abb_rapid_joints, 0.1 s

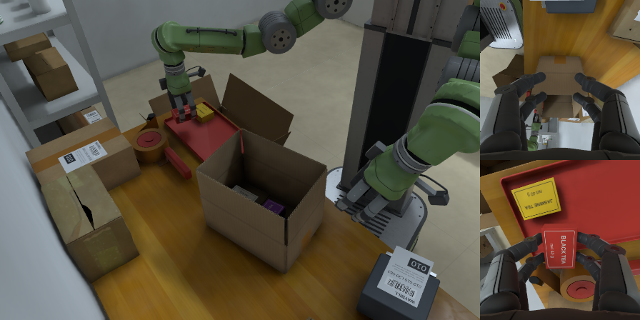R joints 41 -2 51 54 45 -128 -60, 420 -498 822, 0 -1 -100, 44 90 -1, 45, tips 19 -30 146, 18 30 146, -18 30 146, -18 -31 146. L joints 7 18 49 52 104 -165 -97, 587 152 990, 1 -42 -91, 100 3 0, 44, tips 19 30 147, 18 -30 146, -18 -30 147, -18 31 146. Torso joints 710. Base. Camera 1056 298 1536, -54 -49 -69, -62 78 -7
T_ROB_R: MoveAbsJ [41.4,-2.1,50.9,53.7,45.2,-127.5,-60.2], vmax, fine, tool0;
T_ROB_R: g_MoveTo 44.7;
T_ROB_R: Set_thumb [18.5,-30.3,146.4];
T_ROB_R: Set_index [18.4,30.3,146.2];
T_ROB_R: Set_middle [-18.4,30.2,146.0];
T_ROB_R: Set_ring [-18.4,-30.6,146.2];
T_ROB_L: MoveAbsJ [7.1,18.0,48.9,51.8,103.6,-164.7,-96.8], vmax, fine, tool0;
T_ROB_L: g_MoveTo 44.3;
T_ROB_L: Set_thumb [18.7,30.2,147.0];
T_ROB_L: Set_index [18.4,-30.2,146.5];
T_ROB_L: Set_middle [-18.4,-30.2,146.6];
T_ROB_L: Set_ring [-18.4,30.8,146.4];
Set_torso [710.4];
Set_base [0.0,0.0,0.0];

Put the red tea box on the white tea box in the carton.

T_ROB_R: MoveAbsJ [36.2,-6.9,60.9,52.5,50.0,-134.8,-43.5], vmax, fine, tool0;
T_ROB_R: g_MoveTo 30.0;
T_ROB_R: Set_thumb [18.5,-22.2,144.6];
T_ROB_R: Set_index [18.4,18.0,143.7];
T_ROB_R: Set_middle [-18.4,18.8,143.5];
T_ROB_R: Set_ring [-18.4,-18.6,143.6];
T_ROB_L: MoveAbsJ [7.1,18.1,48.8,51.8,103.6,-164.7,-96.8], vmax, fine, tool0;
T_ROB_L: g_MoveTo 44.5;
T_ROB_L: Set_thumb [18.7,30.3,147.0];
T_ROB_L: Set_index [18.4,-30.3,146.4];
T_ROB_L: Set_middle [-18.4,-30.3,146.6];
T_ROB_L: Set_ring [-18.4,30.9,146.3];
